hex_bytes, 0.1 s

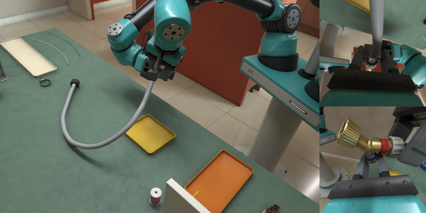R 56 446 700, 79 7 -61, -56 -33 -76, 25. L 31 403 661, -7 92 37, -86 -24 44, 45. Camera 617, 4 64 77, 100 -6 0

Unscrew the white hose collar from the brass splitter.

8007FF7FF7FF800800FF37F880080067F7FD88386A
